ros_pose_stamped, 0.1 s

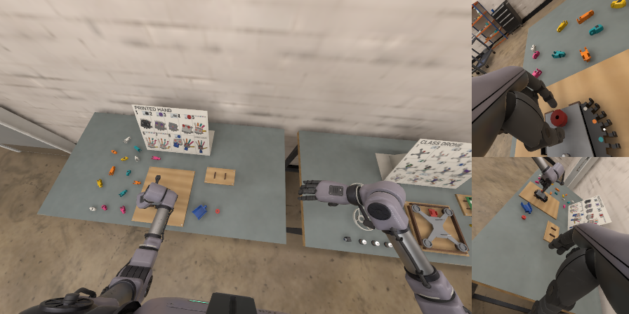R 340 -300 299, 0 0 -100, 18 98 0, 96, tips 15 -12 123, 26 105 124, 5 106 125, -16 106 122, -40 102 103. L 294 475 59, 1 -1 -100, 26 -97 1, 19, tips 15 -23 124, 23 -70 126, 5 -44 74, -11 -40 66, -27 -38 60. Base. Camera 218 6 944, 39 4 -92, 11 -99 0
right_pose: {position: {x: 0.3399, y: -0.3001, z: 0.2989}, orientation: {x: 0.088, y: 0.996, z: 0.002, w: 0.002}}
right_gripper: {position: 0.0960}
right_thumb: {thumb_x: 0.0150, thumb_y: -0.0121, thumb_z: 0.1230}
right_index: {index_x: 0.0259, index_y: 0.1055, index_z: 0.1244}
right_middle: {middle_x: 0.0050, middle_y: 0.1064, middle_z: 0.1253}
right_ring: {ring_x: -0.0161, ring_y: 0.1062, ring_z: 0.1217}
right_little: {little_x: -0.0397, little_y: 0.1021, little_z: 0.1032}
left_pose: {position: {x: 0.2944, y: 0.4748, z: 0.0586}, orientation: {x: 0.991, y: 0.130, z: 0.005, w: 0.004}}
left_gripper: {position: 0.0191}
left_thumb: {thumb_x: 0.0153, thumb_y: -0.0228, thumb_z: 0.1242}
left_index: {index_x: 0.0225, index_y: -0.0700, index_z: 0.1256}
left_middle: {middle_x: 0.0050, middle_y: -0.0438, middle_z: 0.0738}
left_ring: {ring_x: -0.0113, ring_y: -0.0399, ring_z: 0.0658}
left_little: {little_x: -0.0271, little_y: -0.0377, little_z: 0.0595}
base: {forward: 0.0000, left: 0.0000, turn_left: 0.000}

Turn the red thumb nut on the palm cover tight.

right_pose: {position: {x: 0.3399, y: -0.2998, z: 0.2989}, orientation: {x: 0.088, y: 0.996, z: 0.002, w: 0.001}}
right_thumb: {thumb_x: 0.0150, thumb_y: -0.0120, thumb_z: 0.1231}
right_index: {index_x: 0.0259, index_y: 0.1054, index_z: 0.1244}
right_middle: {middle_x: 0.0050, middle_y: 0.1063, middle_z: 0.1253}
right_ring: {ring_x: -0.0161, ring_y: 0.1062, ring_z: 0.1218}
right_little: {little_x: -0.0397, little_y: 0.1020, little_z: 0.1032}
left_pose: {position: {x: 0.2954, y: 0.4740, z: 0.0526}, orientation: {x: 0.937, y: 0.350, z: 0.002, w: 0.002}}
left_gripper: {position: 0.0157}
left_thumb: {thumb_x: 0.0153, thumb_y: -0.0268, thumb_z: 0.1242}
left_index: {index_x: 0.0225, index_y: -0.0660, index_z: 0.1256}
left_ring: {ring_x: -0.0115, ring_y: -0.0399, ring_z: 0.0654}
left_little: {little_x: -0.0273, little_y: -0.0376, little_z: 0.0596}
base: {forward: 0.0001, left: -0.0001, turn_left: 0.000}
